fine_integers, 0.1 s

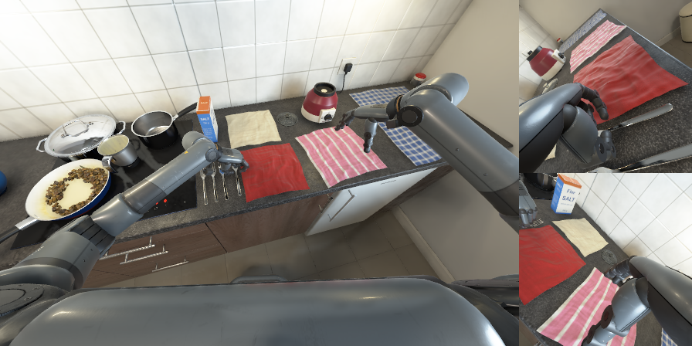R 534 -321 1119, -1 1 -100, 90 43 0, 96, tips 17 -13 122, 29 106 123, 6 107 125, -18 107 121. L 550 81 920, 1 0 -100, -38 93 0, 8, tips 17 -29 108, 25 -63 109, 6 -44 75, -13 -40 67. Base. Head -2 55. Camera 122 -2 1520, 57 -2 -82, -3 -100 0
53448,-32053,111891,-16718,-26491,-11,9600,1689,-1275,12192,2906,10599,12348,560,10703,12460,-1798,10685,12106,54973,8067,91959,-6057,30752,-56,766,1722,-2930,10754,2542,-6303,10875,560,-4388,7521,-1311,-4029,6672,0,0,0,-334,9612

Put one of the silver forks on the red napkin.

53461,-32062,111883,-16718,-26491,-10,9600,1682,-1267,12195,2905,10594,12350,560,10697,12462,-1797,10676,12109,54991,8062,91145,-6056,30722,-46,763,1731,-2929,10761,2514,-6272,10851,560,-4390,7533,-1310,-4026,6604,-6,0,-1,-327,9611
